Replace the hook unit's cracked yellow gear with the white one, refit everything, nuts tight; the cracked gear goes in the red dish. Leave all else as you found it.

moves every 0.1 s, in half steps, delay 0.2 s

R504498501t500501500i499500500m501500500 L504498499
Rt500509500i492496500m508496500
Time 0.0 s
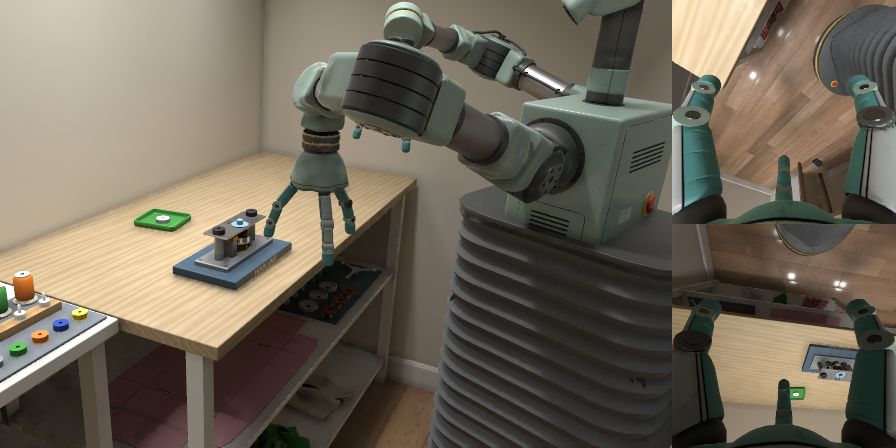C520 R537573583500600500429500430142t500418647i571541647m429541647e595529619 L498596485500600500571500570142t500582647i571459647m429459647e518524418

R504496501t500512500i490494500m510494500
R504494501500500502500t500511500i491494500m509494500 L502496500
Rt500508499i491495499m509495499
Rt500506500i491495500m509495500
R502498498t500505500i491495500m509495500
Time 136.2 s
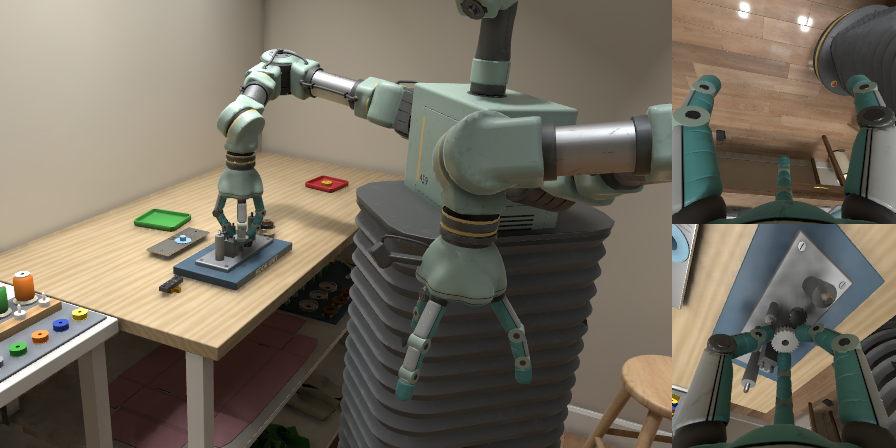C520 R457623549500600500594500467028t500478647i520511646m481511647e471545616 L538596398500600500471500596142t500582647i571459647m429459647e606524384

R508514499
R508516499i497501499m501496499
R506514499
R506510499
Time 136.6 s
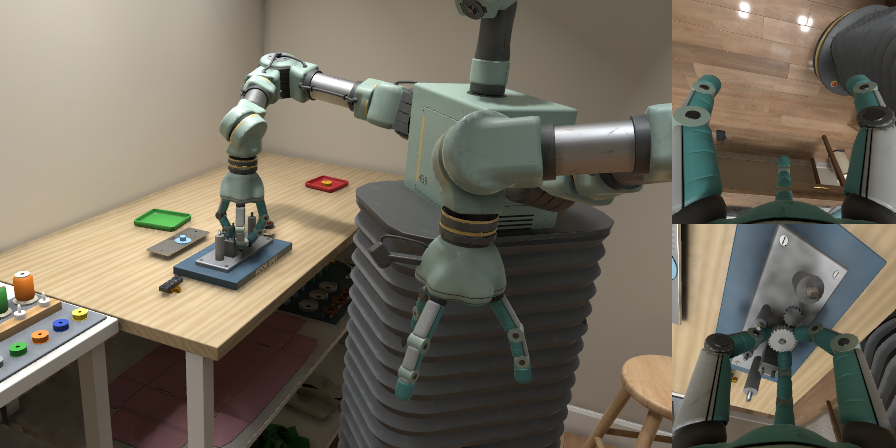C520 R458625549499600500589501455029t500475648i520510646m483511646e471547616 L538596398500600500471500596142t500582647i571459647m429459647e606524384

Ri498500500m500497500
hold
hold
R502498500500500500500
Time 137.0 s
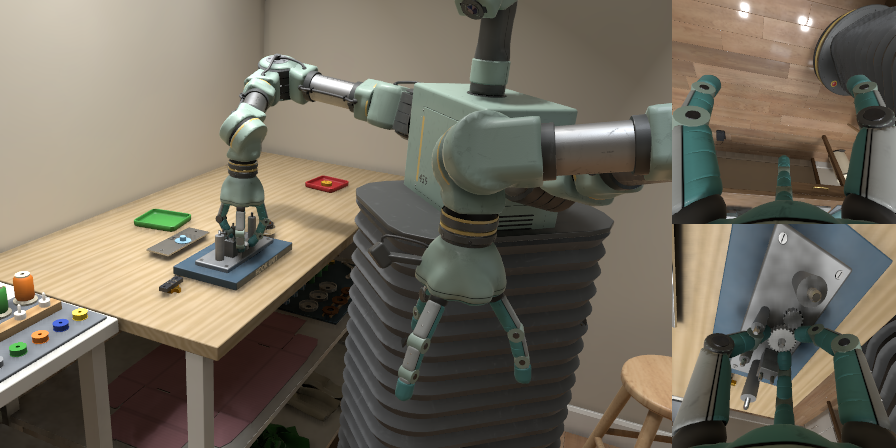C520 R458627549499600500589501455029t500475648i519511646m482511646e471548616 L538596398500600500471500596142t500582647i571459647m429459647e606524384

Ri499499499
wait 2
R502498500500500500500
hold
Rt500508497i499498500m500496499
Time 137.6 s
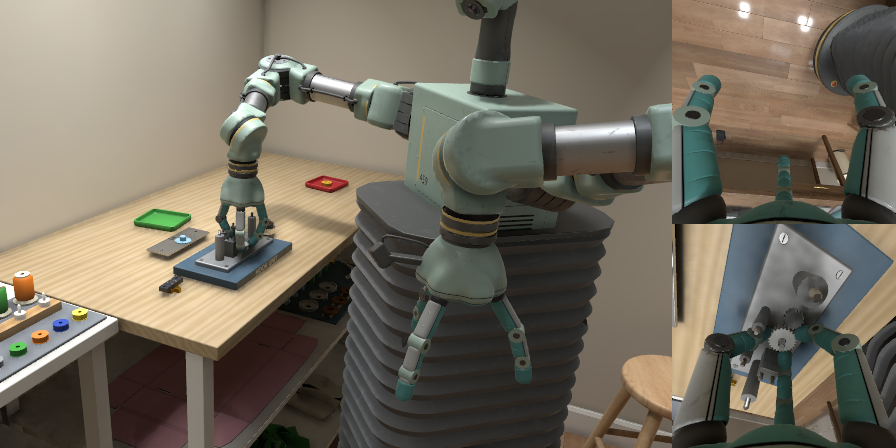C520 R458627549499600500589501455030t500475648i520511646m482511646e471548616 L538596398500600500471500596142t500582647i571459647m429459647e606524384

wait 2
Rt500503499i499499500m500498500
Rt500499500i500501499m499500500
Rt500498500i501501499m498501500
Rt500498500i502502500m497501500
hold
Ri500501500
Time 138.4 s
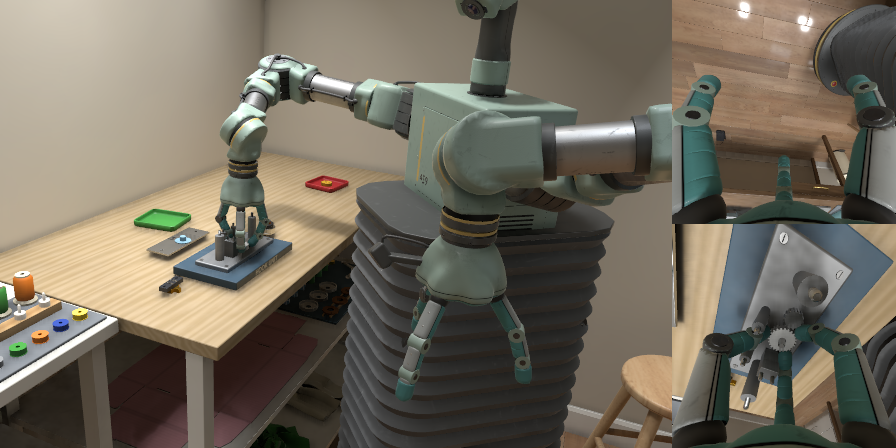C520 R458627549499600500589501455032t500473648i521511646m482512646e471548615 L538596398500600500471500596142t500582647i571459647m429459647e606524384

R504498501t500493499i506504500m490505500
R508498499498500498500t500494499m488505500
R510486499t500496499m488505500
R508466501i503502501m496501500
R504434501m500499500
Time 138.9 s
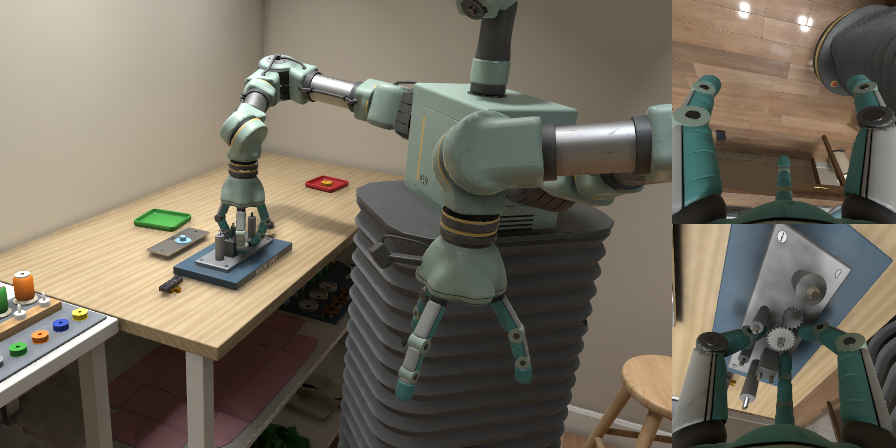C520 R459627549499600500589501455045t500467647i525514646m474516646e471548615 L538596398500600500471500596142t500582647i571459647m429459647e606524384

R502408502t500499500i503502500m501499500
R501402504t500497500i503502500m499501500
R503414510500498500500m499501500
R509440536500494500500
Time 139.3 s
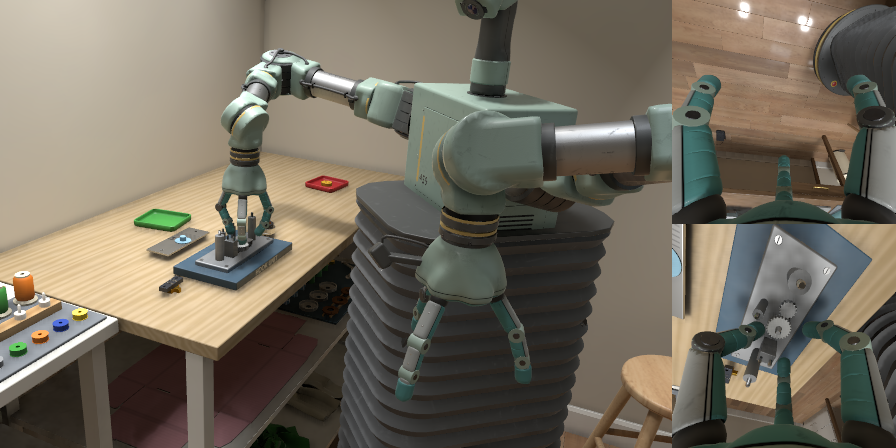C520 R459618549500600500589500455051t500467647i529516647m470517646e472544617 L538596398500600500471500596142t500582647i571459647m429459647e606524384

R512464568500490500500
R519484604500488500500
R524498627500486500500
R527510637500486500500
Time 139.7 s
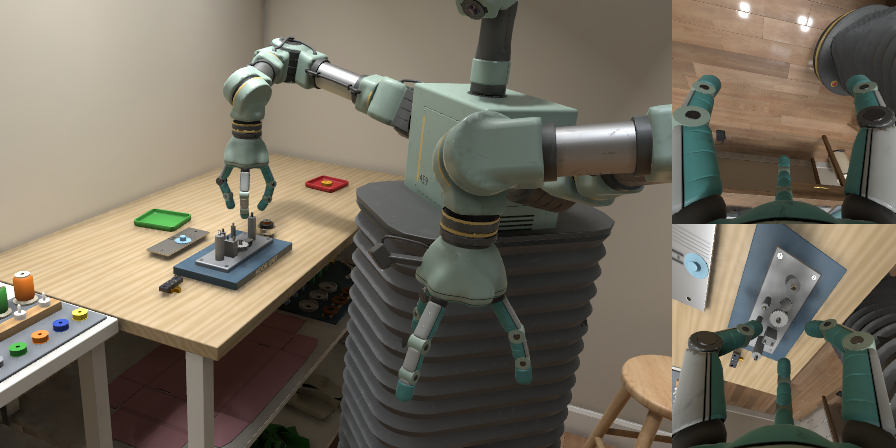C520 R460607553500600500590500457055t500464647i531518647m469518646e476539622 L538596397500600500471500596142t500582647i571459647m429459647e606524384

R526522639500486500500
R523542631502486500500
R523564621502486498500
R517578591502486500500
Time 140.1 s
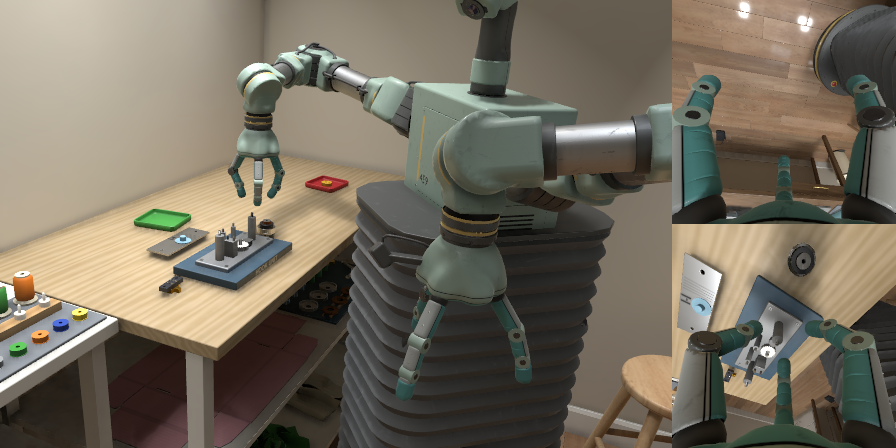C520 R464608575500600499593500465055t500464647i531518647m469518646e492544640 L538595398500600500471500596142t500582647i571459647m429459647e606524384

R511582560502486500500
R508564529502488500500
hold
R502512502
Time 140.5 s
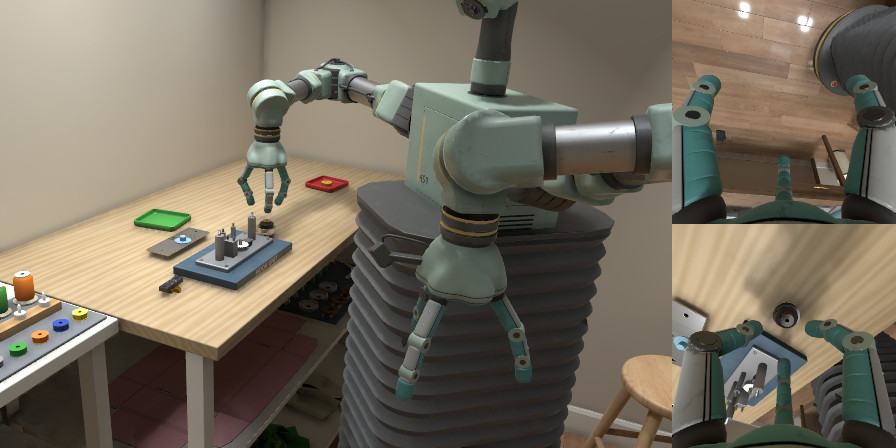C520 R467620592500600499596500472055t500464647i531518647m469518646e506553650 L538595398500600500471500596142t500582647i571459647m429459647e606524384

hold
hold
R502496500
hold
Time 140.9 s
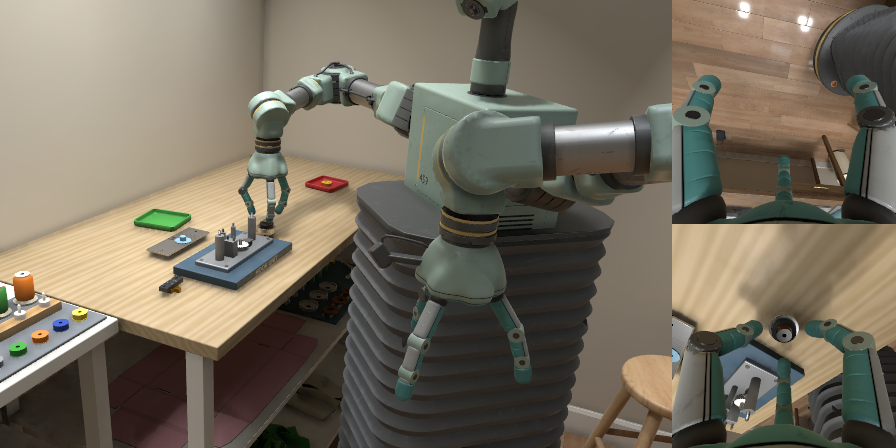C520 R467624593500600500597500475055t500464647i531518647m469518646e506554650 L538596398500600500471500596142t500582647i571459647m429459647e606524384

R502500500
R502514500
R502528500500502500500
R502538500
R502538500
R502534500500502500500
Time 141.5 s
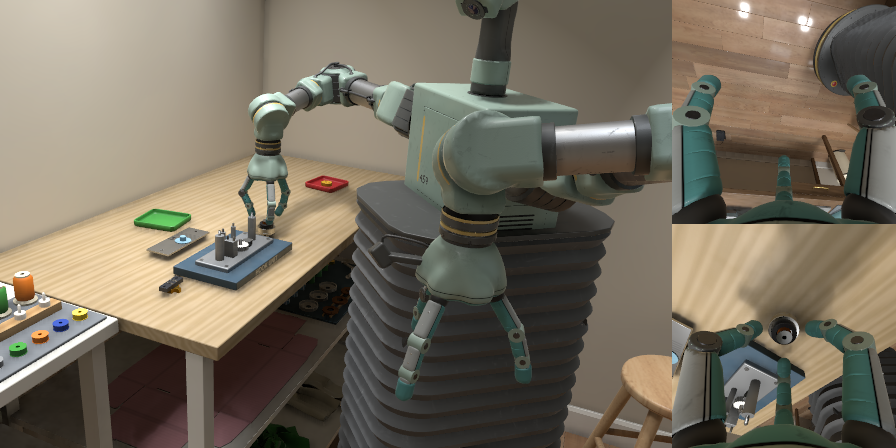C520 R467626593500600500597500475055t500464647i531518647m469518646e506555650 L538596398500600500471500596142t500582647i571459647m429459647e606524384

R504526501t500505500i496497500m504498500
R502516500t500512500i490494500m510494500
R502506500500498502500t500512500i490494500m510494500
Rt500512500i489494500m510494500
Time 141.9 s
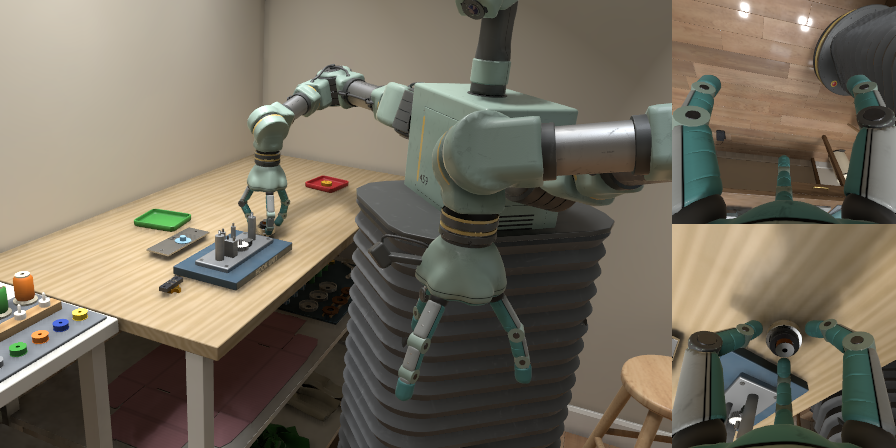C520 R467633593501600500597499474054t500465647i530518647m470518646e505556649 L538596398500600500471500596142t500582647i571459647m429459647e606524384

Rt500501499i498499499m502499499
Rt500505497i492496496m507496496
Rt500509495i487492493m512493494
Rt500512495i485491493m514492493
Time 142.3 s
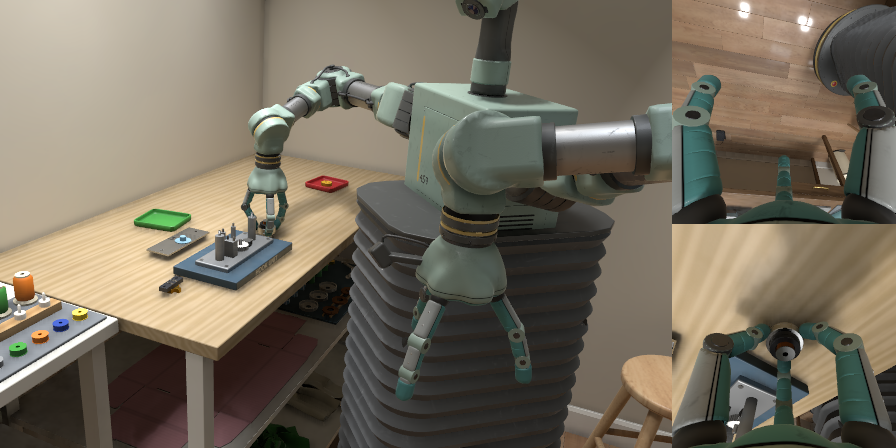C520 R467633593500600500597500475039t500473648i525514648m476514648e505556649 L538595398500600500471500596142t500582647i571459647m429459647e606524384

Rt500511496i486492494m514492494
R502482500
R502460500
R500426498
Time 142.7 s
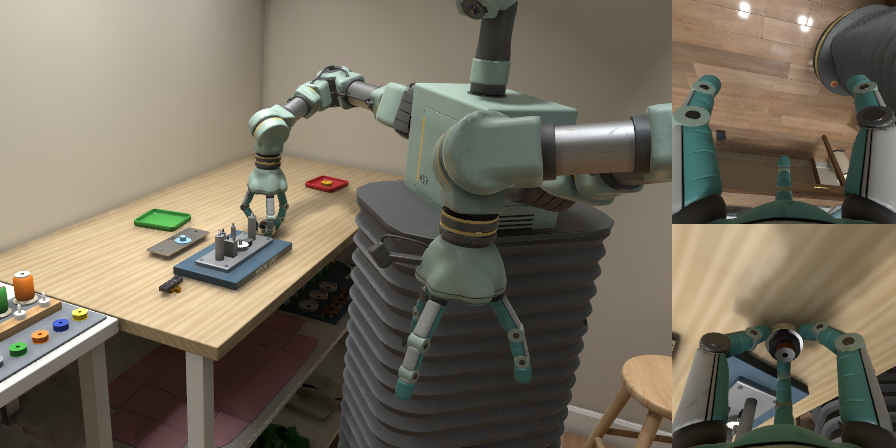C520 R467634593500600500597500475038t500474646i524514646m476514646e505556649 L538596398500600500471500596142t500582647i571459647m429459647e606524384

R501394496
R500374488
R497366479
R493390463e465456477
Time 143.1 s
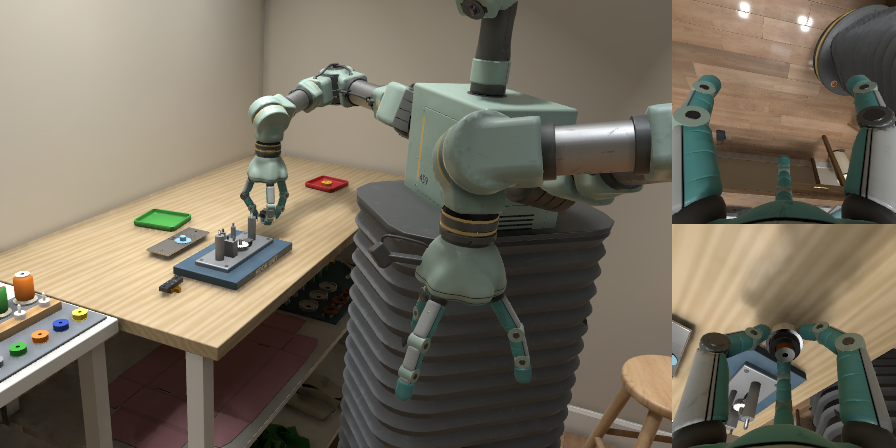C520 R467624593500600500597500475038t500474646i524514646m476513646e506555650 L538595398500600500471500596142t500582647i571459647m429459647e606524384

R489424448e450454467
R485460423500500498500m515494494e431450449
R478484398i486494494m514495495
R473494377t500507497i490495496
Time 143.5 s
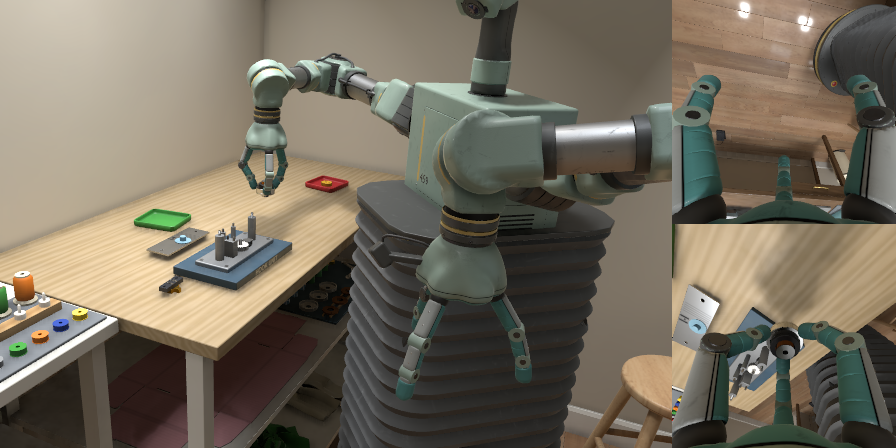C520 R466605588500600500597500475034t500476646i523512646m477512646e502548648 L538595398500600500471500596142t500582647i571459647m429459647e606524384

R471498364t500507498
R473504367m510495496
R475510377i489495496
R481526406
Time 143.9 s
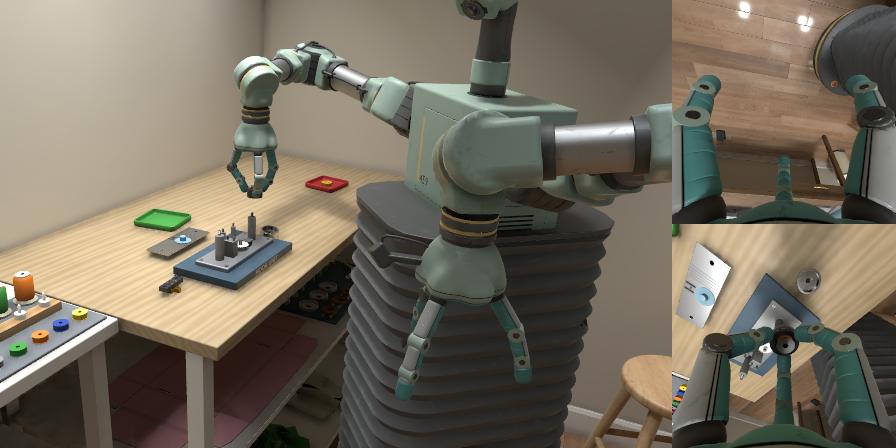C520 R461603569500600501597500475028t500478645i520510645m481511645e487541634 L538596398500600500471500596142t500582647i571459647m429459647e606524384

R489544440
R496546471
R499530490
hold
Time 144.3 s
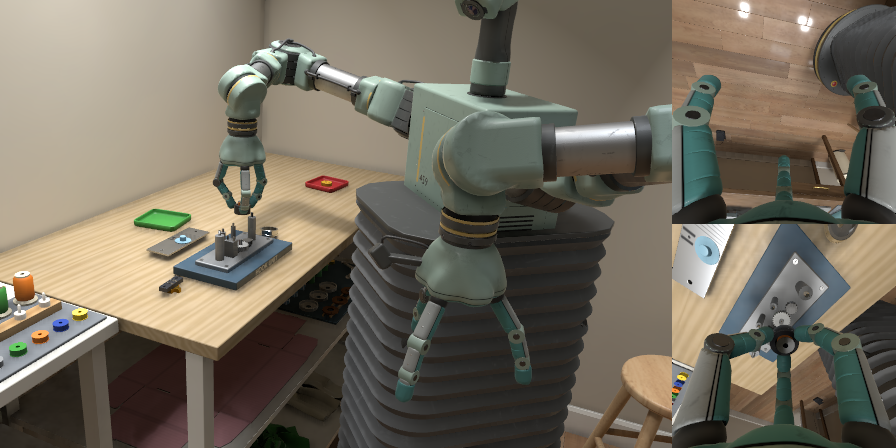C520 R458607551501600501597500475028t500478645i520510645m480511645e474541619 L538596398500600500471500596142t500582647i571459647m429459647e606524384

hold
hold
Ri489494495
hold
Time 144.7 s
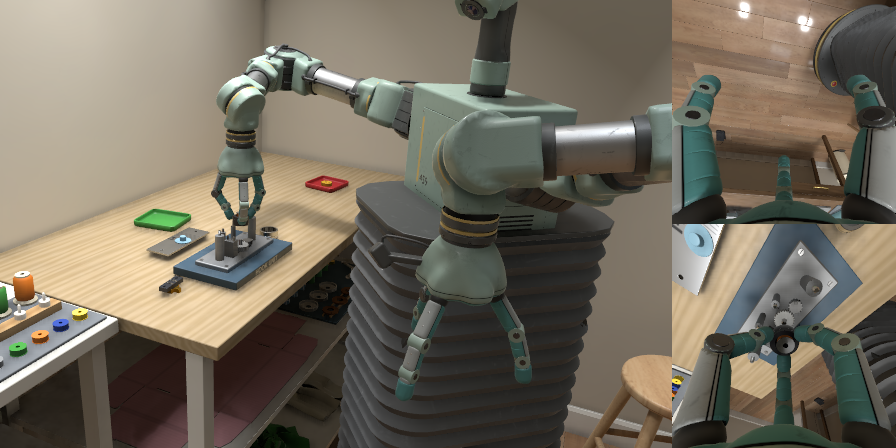C520 R457611549500600500597500475028t500478645i520510645m480511645e473543617 L538596398500600500471500596142t500582647i571459647m429459647e606524384

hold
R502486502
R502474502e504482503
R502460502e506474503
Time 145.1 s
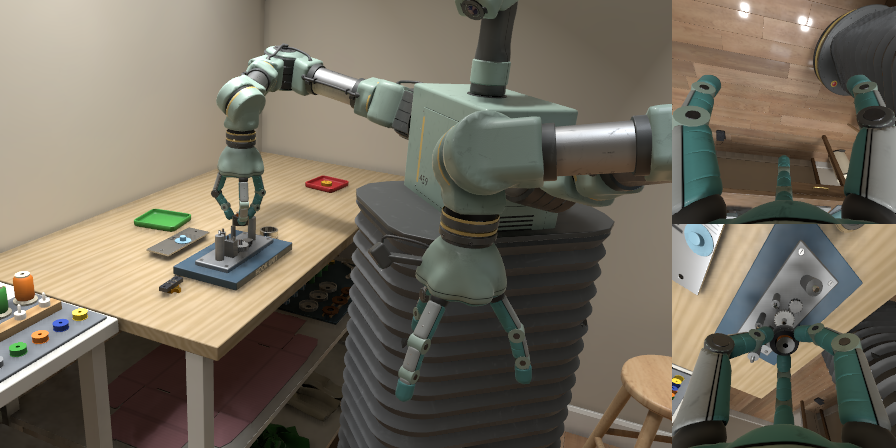C520 R457611549500600500597500475028t500478645i520510645m480511645e473543617 L538596398500600500471500596142t500582647i571459647m429459647e606524384

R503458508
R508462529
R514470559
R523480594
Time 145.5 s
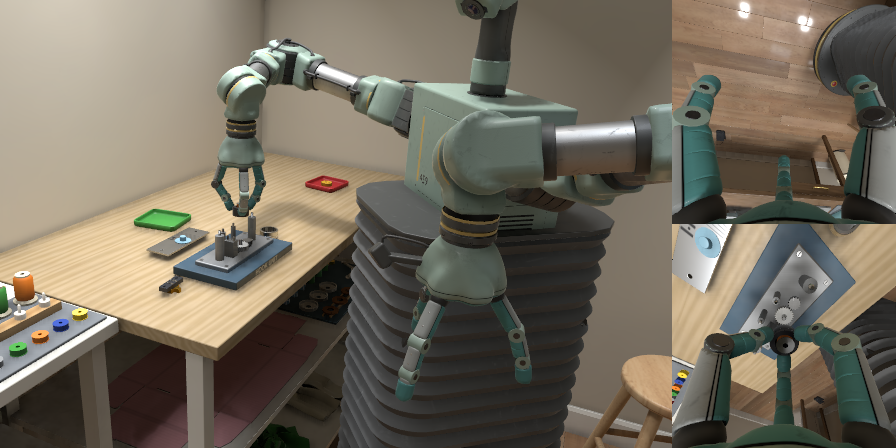C520 R458606550500600500597500475028t500478645i520510645m480511645e474539618 L538596398500600500471500596142t500582647i571459647m429459647e606524384

R529490619i488494494m510496497
R533504632
R533520634
R530542626
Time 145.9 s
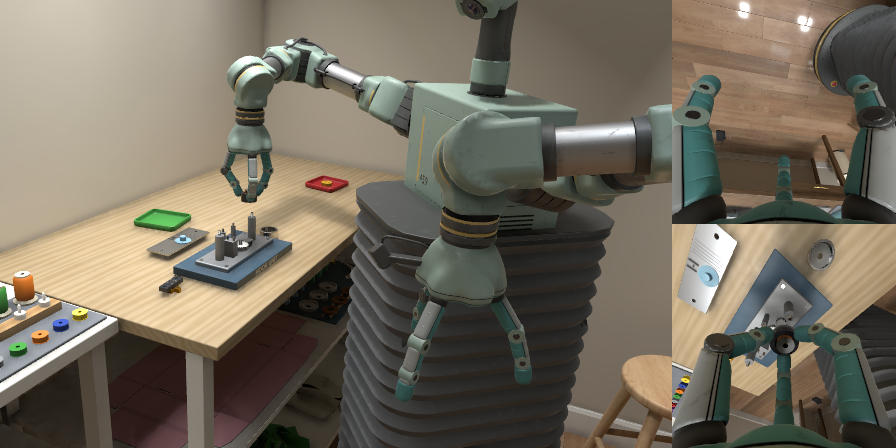C520 R461603565500600500597500475028t500478645i519510645m480511645e482540629 L538596398500600500471500596142t500582647i571459647m429459647e606524384

R528566613
R523590590
R518608569
R512610544
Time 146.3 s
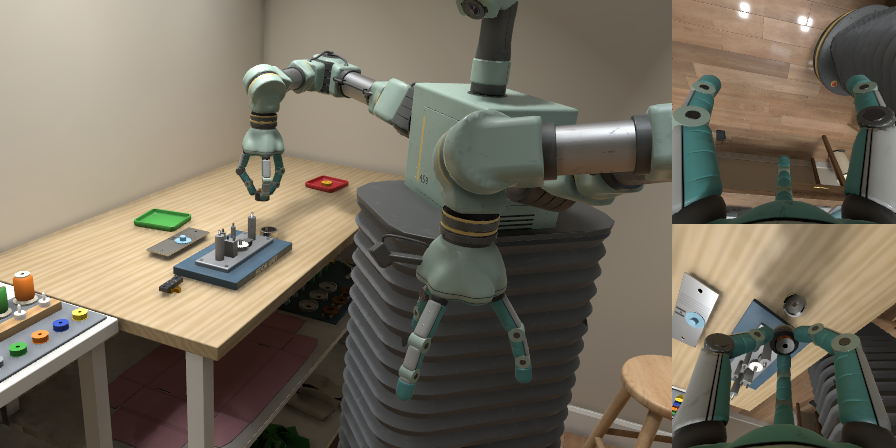C520 R465611586500600499597500475028t500478645i519510645m480511646e499548645 L538595398500600500471500596142t500582647i571459647m429459647e606524384

R506600525
R504574511
R504550503
R504526499
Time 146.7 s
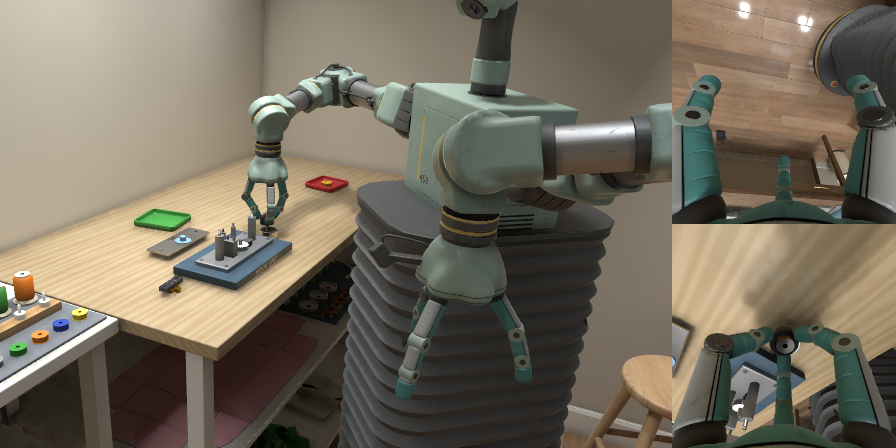C520 R467629593501600500597499475028t500478645i519510645m480511646e506555650 L538595398500600500471500596142t500582647i571459647m429459647e606524384

R504520501i489496496m508495496
hold
hold
hold
